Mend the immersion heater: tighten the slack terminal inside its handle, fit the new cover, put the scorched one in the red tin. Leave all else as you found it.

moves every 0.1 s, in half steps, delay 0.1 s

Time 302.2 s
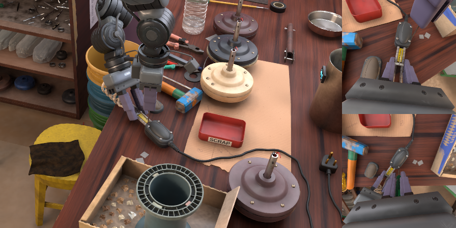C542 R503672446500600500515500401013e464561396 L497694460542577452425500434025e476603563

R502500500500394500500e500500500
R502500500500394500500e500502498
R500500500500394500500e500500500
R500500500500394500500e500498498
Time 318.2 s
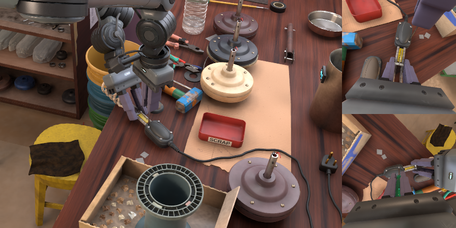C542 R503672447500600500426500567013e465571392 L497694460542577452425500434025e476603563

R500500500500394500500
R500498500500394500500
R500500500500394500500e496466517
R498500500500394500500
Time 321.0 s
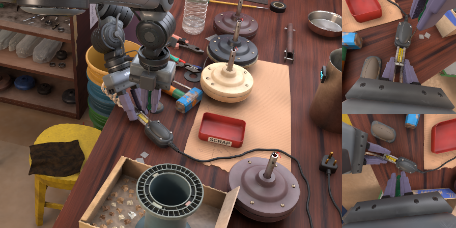C542 R503673446500600500589500455013e465571392 L497694460542577452425500434025e476603563

R498508500500608500500
R500508500500608500500
R500508500500608500500e499520494 Le502500500
R500508500502608500500e499510494
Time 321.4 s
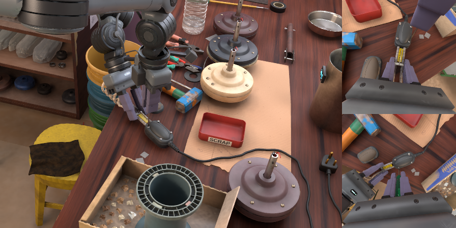C542 R503673446499600500529500404013e465576391 L497694460542577452425500434025e476603563

R498508500500608498500e502506498
R498508500500610498500e500502498
R500508500500608500500e500506500
R500508500500608500500e500504500 Le500500500
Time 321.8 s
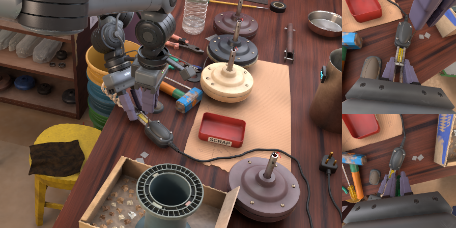C542 R503673446500600500450500413013e465576390 L497694460542577452425500434025e476603563

R500508500500608500500e502506500
R500508500500608500500e500506498 Le500500500
R500508500500610500500e500504500
R500508500500610498500e500506498
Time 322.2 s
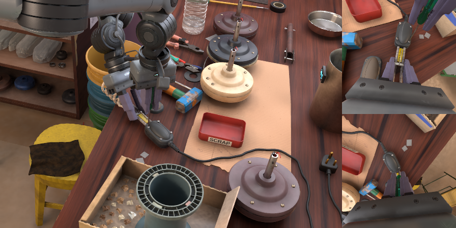C542 R503673447499600500405500467013e465576390 L497694460542577452425500434025e476603563

R500508500500608498500e502502500
R500508498500608500500e502504500
R500508498500608500500e498506498
R500508498500608500500e502504500
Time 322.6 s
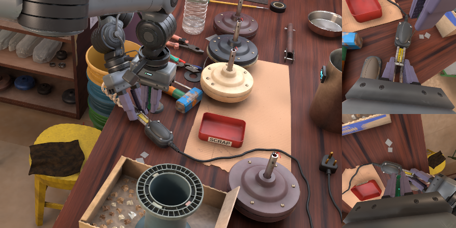C542 R503673447500600500417500555013e465576390 L497694460542577452425500434025e476603563

R500508498500610500500e500508498
R500508498500602500500e502502500
R498508498500562500500e500498500
R498508498500522500500e500500500
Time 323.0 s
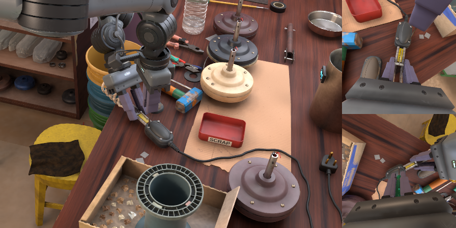C542 R504673446500600500467500594013e465576390 L497694460542577452425500434025e476603563

R498508498500506500500
hold
R498506500
R498500500
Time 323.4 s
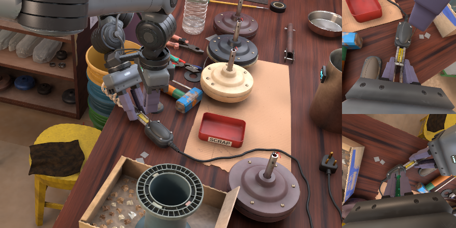C542 R504673446500600500471500596013e465576390 L497694460542577452425500434025e476603563

R498494500500494500500
R500494500500458500500
R502496500500420500500
R500498500500404500500e499466510
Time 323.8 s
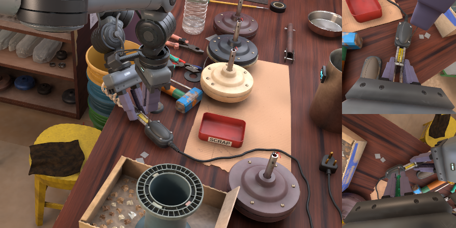C542 R503672446500600500442500582013e465573391 L497694460542577452425500434025e476603563

R500500500500400500500
R500500500500400500500
R498500500500402500500e498472516
R500500500500402500500
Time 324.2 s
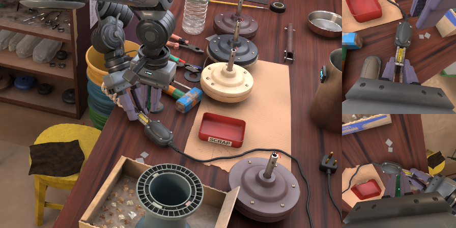C542 R503672447500600500404500528013e465568393 L497694460542577452425500434025e476603563

R500500500500400500500
R500500500500400500500
R500500498500400498500e497484510
R500500500500400498500e500500500
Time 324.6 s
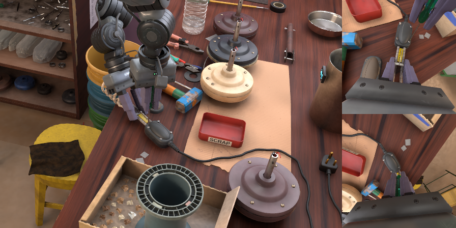C542 R503672447500600500412500453013e465562397 L497694460542577452425500434025e476603563

R500500500500400500500e501506494
R500500500500400500500e501506494
R500500498500400500500
R500500498500400500500e499494506
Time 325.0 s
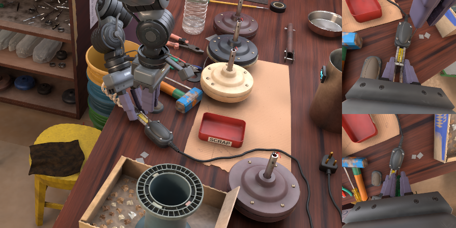C542 R503672446500600500479500402013e464561397 L497694460542577452425500434025e476603563

R502500500500400500500e500502498
R500500500500400500500e500502500
R500500500500406500500e500500498
R500506500500442500500
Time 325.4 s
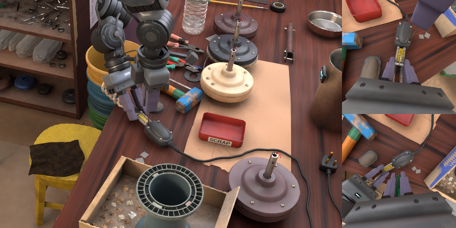C542 R503672446500600500544500410013e464561397 L497694460542577452425500434025e476603563

R502512500500488500500
R500508500500540500500
R500508500500582500500
R498508500500600500500
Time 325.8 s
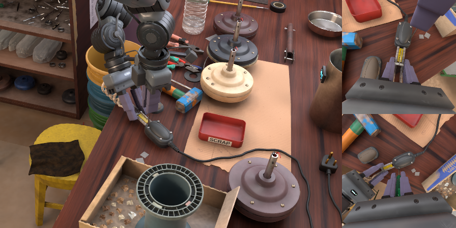C542 R503673446500600500539500408013e465563396 L497694460542577452425500434025e476603563

R498508500500602500500
R498508500500602500500
R498508500500602500500e502528488
R498508500502604500500e500524488
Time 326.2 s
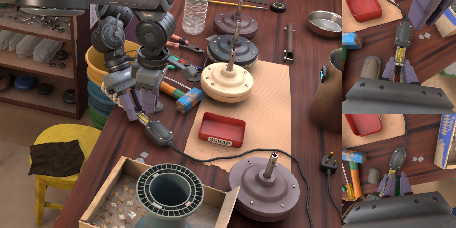C542 R503673446500600500465500406013e465570392 L497694460542577452425500434025e476603563

R498508500502604502500e500528488
R498506500500602502500
R498506500500602500500e501522494
R498506500500604500500e502512498
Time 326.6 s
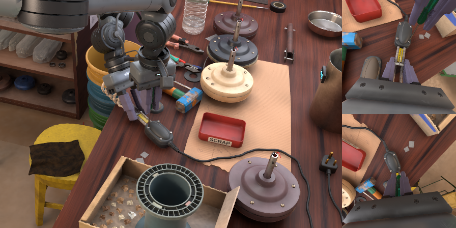C542 R503673446500600500410500457013e465575390 L497694460542577452425500434025e476603563

R500506500502604502500e502504498
R500506500502602500500e502504498
R500506500500604500500e498504500
R500506500500604500500e500508500
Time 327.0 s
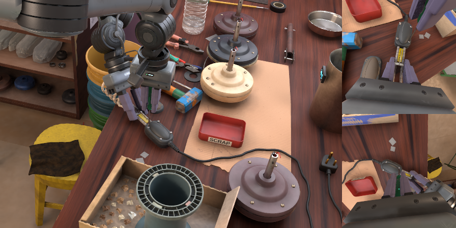C542 R503673446500600500409500542013e465576390 L497694460542577452425500434025e476602563

R500506500502602500500e500506498 Le500504500
R500506500502604500500e502498498
R500506498500598500500e500502500
R500506498500562500500
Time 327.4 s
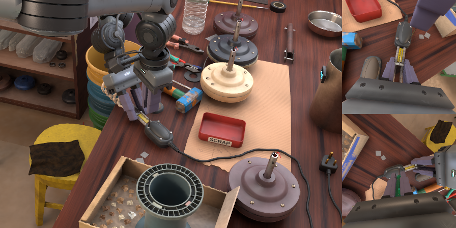C542 R504673447500600500454500589013e465576390 L497694460542577452425500434025e476603563

hold
hold
hold
R498500500
R498494500498496500500
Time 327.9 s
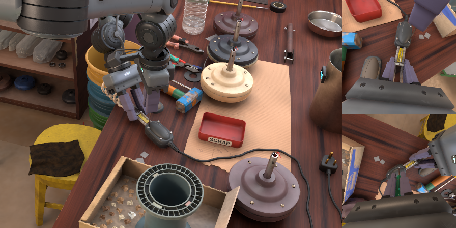C542 R503673446500600500470500596013e465577390 L497694460542577452425500434025e476603563

R500494500500458500500
R500496500500416500500
R500498500500400500500e500466512
R500500500500396500500
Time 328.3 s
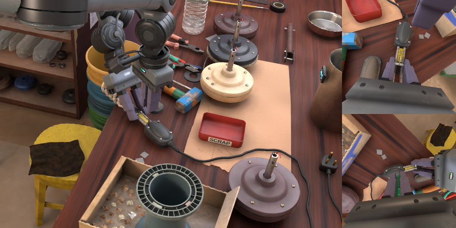C542 R503672447500600500433500575013e465574390 L497694460542577452425500434025e476603563

R502500500500396500500
R500500500500396500500e498470514
R498500500500396500500
R500500500500396500500e496466517
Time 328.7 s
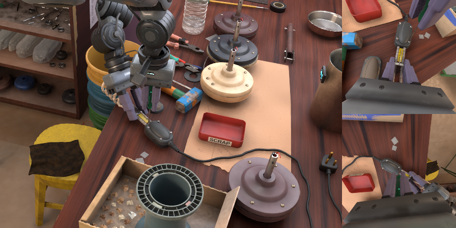C542 R503672446500600500400500494013e465565394 L497694460542577452425500434025e476603563

R500498500500396500500e496472515
R500500500500404500500e497484508
R500508500500442500500
R500512500500488500500
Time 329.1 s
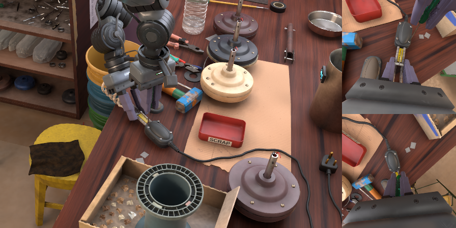C542 R503673446500600500424500435013e464562397 L497694460542577452425500434025e476603563

R500508500500542500500
R500506500500584498500
R500506500500602500500
R500506500500606500500
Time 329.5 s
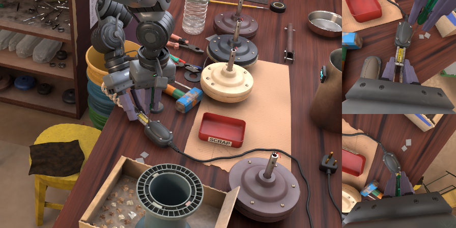C542 R503673447500600500402500480013e465567394 L497694460542577452425500434025e476603563

R500506500500608500500e502536486
R500506498500608500500e501524492
R500506498502606500500
R500506498500606500500e502532488
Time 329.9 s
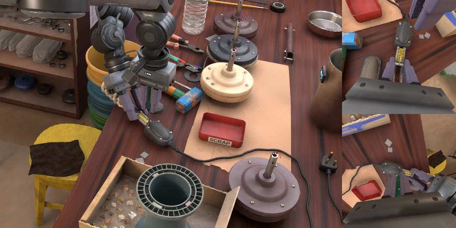C542 R503673447500600500412500548013e465571392 L497694460542577452425500434025e476603563

R500506498500608500500
R500506498500602500500e501532492
R500506498500564500500
R498506498500524500500
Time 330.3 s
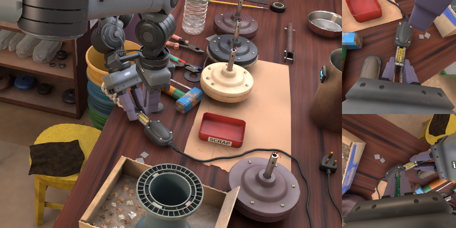C542 R504673447501600500469500595013e465578390 L497694460542577452425500434025e476603563

hold
hold
R500498498e500490502
R500492498500494502500e503474504
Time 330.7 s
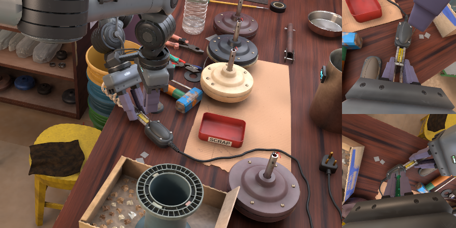C542 R503673446501600500471500596013e465577390 L497694460542577452425500434025e476603563

R500488500500456500500e499460510
R500488500500416500500
R500490500500398500500
R502490502500394500500
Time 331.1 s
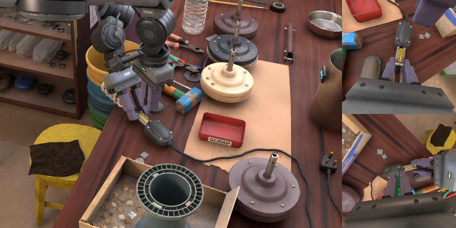C542 R503671446500600500426500567013e465569391 L497694460542577452425500434025e476603563

R503494504500394500500
R503496504500394500500
R504498503500394500500
R507498505500394500500
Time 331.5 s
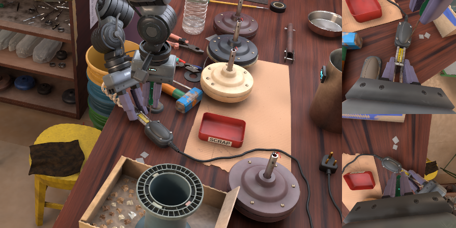C542 R504670447500600500400500491013e465563395 L497694460542577452425500434025e476603563

R509498507500394500500
R509500507500394498500e500494518
R509500507500392498500e501504510
R507502507500394500500e501508506
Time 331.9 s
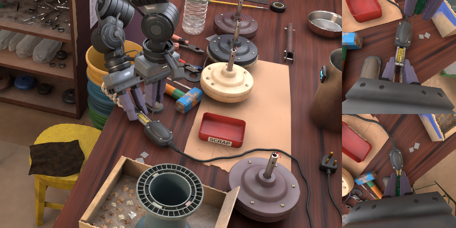C542 R506670449500600500439500421013e464561399 L497694460542577452425500434025e476603563

R509500507500394500500e503516504
R509498507500394500500e503512504
R509500507500394500500e501506508
R507500507500392500500e499500510
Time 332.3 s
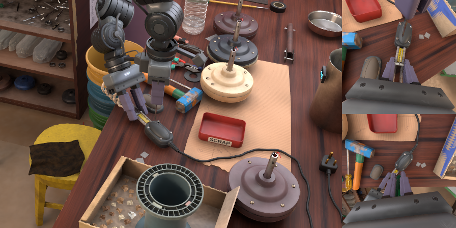C542 R508670450500600500515500401013e465563401 L497694460542577452425500434025e476603563

R508500503500392500500e501506506
R506500503500394500500e501506506
R504502503500394500500e501508506
R503504504500394500500e500506502
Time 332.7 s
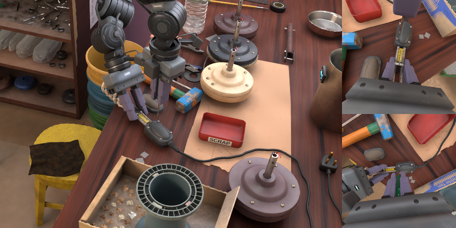C542 R509670451500600500583500444013e465565402 L497694460542577452425500434025e476603563

R502506502500394500500e501506504
R502506500500392500500e502510498
R500504500500394500500e501508496
R502504500500402500500e500500500
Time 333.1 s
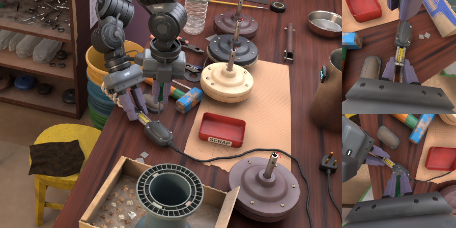C542 R509671451500600500597500522013e465566402 L497694460542577452425500434025e476603563

R502502500500438500500
hold
hold
R500500500500500500500
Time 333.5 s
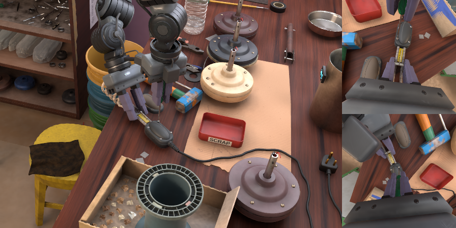C542 R509671451500600500588500548013e465566403 L497694460542577452425500434025e476603563

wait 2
R500508500
R500514500500508500500
R498510500500544500500
R498508500500586500500
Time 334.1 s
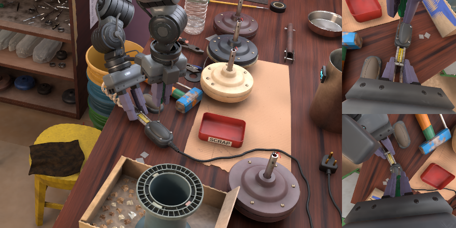C542 R510672452500600500591500542013e465566403 L497694460542577452425499434025e476603563

R498508500500604500500
R498508500500608500500
R498508500502608500500
R498508500502608500500
